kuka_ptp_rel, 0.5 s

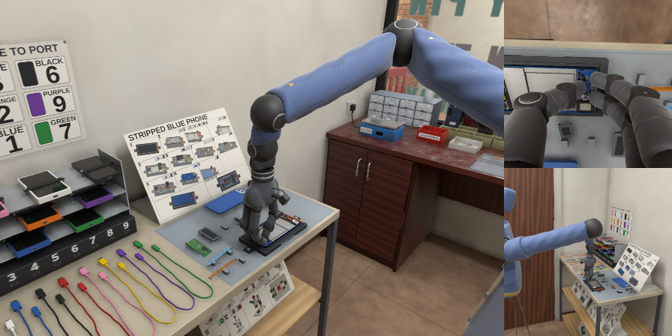R joints 111 19 -113 108 -69 14 83, 701 2 41, 0 0 -100, -8 100 0, 4, tips 0 -14 177, 15 12 178, -15 12 178. Torso joints 570. Base. Camera 84 557 636, 69 -58 -42, -65 -76 -1

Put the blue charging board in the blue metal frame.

GRIP(10.1)
SET_thumb({thumb_x 0.0, thumb_y -7.8, thumb_z 1.2})
SET_index({index_x 0.0, index_y 8.7, index_z 1.8})
SET_middle({middle_x 0.0, middle_y 7.7, middle_z 1.8})
